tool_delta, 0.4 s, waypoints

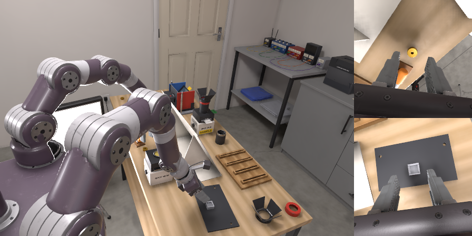R 126 718 631, 56 82 13, 22 0 -97, 50. L -118 713 967, 1 100 0, -61 1 -79, 46. Base. Camera 810, 2 53 85, 100 -4 0

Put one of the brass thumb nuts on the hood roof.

R500500500 L496500512500499501500 B500500500
